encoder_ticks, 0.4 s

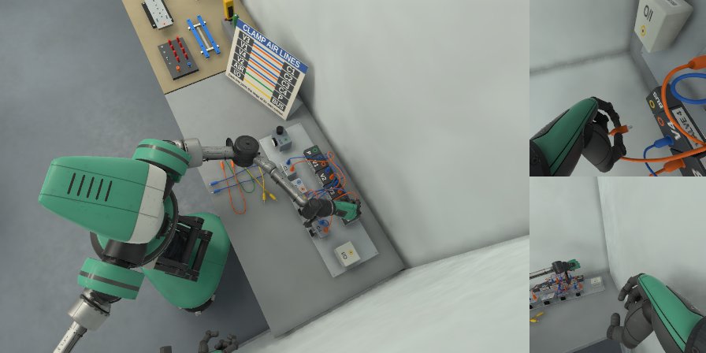R joints 77 109 -58 128 136 -40 13, 415 -257 321, 7 70 -71, 98 9 19, 13, tips 17 27 107, 17 67 108, 6 43 74, -10 41 66, -22 39 60. L joints 75 33 -67 70 5 -62 3, 747 306 156, 36 80 -48, -92 40 -1, 1, tips 17 -34 106, 21 -56 109, 6 -45 63, -10 -44 55, -22 -42 51. Torso joints 231. Base. Camera 511 -168 1425, -9 35 -93, 96 26 0
2929,3288,1394,3499,3592,1596,2195,13,17,27,107,17,67,108,6,43,74,-10,41,66,-22,39,60,2902,2418,1289,2846,2110,1339,2081,1,17,-34,106,21,-56,109,6,-45,63,-10,-44,55,-22,-42,51,231,0,0,2048

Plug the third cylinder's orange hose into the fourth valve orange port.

2929,3288,1394,3499,3591,1596,2196,13,17,26,107,17,67,107,6,43,74,-10,40,66,-22,39,60,2959,2266,1397,2776,2229,1131,2158,1,21,-53,95,23,-37,96,6,-46,62,-10,-44,55,-21,-42,51,231,0,0,2048
